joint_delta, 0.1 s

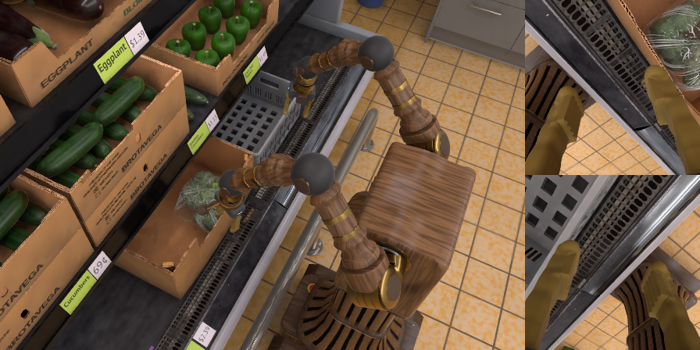R joints 142 4 -16 100 17 -37 40, 490 -346 252, 10 2 -99, -92 -38 -10, 55. L joints 143 -10 6 102 9 -34 72, 490 150 245, 10 -2 -99, 92 -37 10, 55. Torso joints 323. Camera 112 780 1493, 23 -54 -81, -89 -45 4

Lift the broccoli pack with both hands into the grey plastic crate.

R441478493463562521603500 L428482460454551536583500
